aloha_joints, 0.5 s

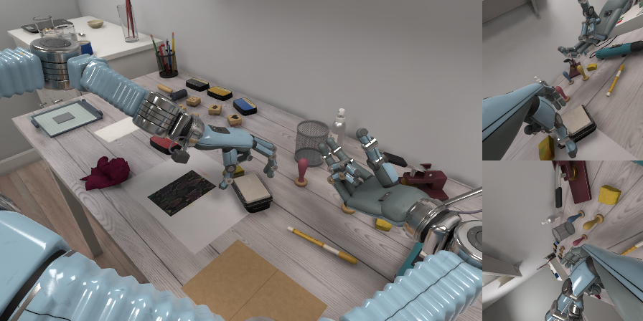R joints 30 57 14 58 135 -90 78, 566 -372 963, 7 72 69, 52 56 -64, 108, tips 16 23 126, 26 155 127, 7 155 127, -9 63 72, -20 61 63. L joints 92 29 -81 104 35 -62 80, 544 -180 815, -3 -7 -100, -86 52 0, 94, tips 16 -34 127, 25 -145 127, 7 -145 127, -10 -63 71, -21 -60 63. Torso joints 265. Camera 99 -498 1268, 64 48 -60, 58 -81 -3
[1.600, 0.501, -1.411, 1.807, 0.607, -1.082, 1.397, 0.87, 0.016, -0.034, 0.127, 0.025, -0.145, 0.127, 0.007, -0.145, 0.127, -0.010, -0.063, 0.071, -0.021, -0.060, 0.063, 0.524, 0.998, 0.240, 1.004, 2.357, -1.574, 1.358, 1.00, 0.016, 0.023, 0.126, 0.026, 0.155, 0.127, 0.007, 0.155, 0.127, -0.009, 0.063, 0.072, -0.020, 0.061, 0.063, 0.265]

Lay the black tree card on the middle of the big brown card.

[1.562, 0.634, -1.425, 2.176, 0.531, -1.502, 1.687, 1.00, 0.016, -0.021, 0.126, 0.025, -0.155, 0.127, 0.007, -0.155, 0.127, -0.010, -0.063, 0.071, -0.020, -0.061, 0.063, 0.524, 0.999, 0.240, 1.005, 2.357, -1.574, 1.359, 1.00, 0.017, 0.023, 0.126, 0.026, 0.154, 0.127, 0.007, 0.156, 0.127, -0.010, 0.063, 0.072, -0.020, 0.061, 0.063, 0.265]
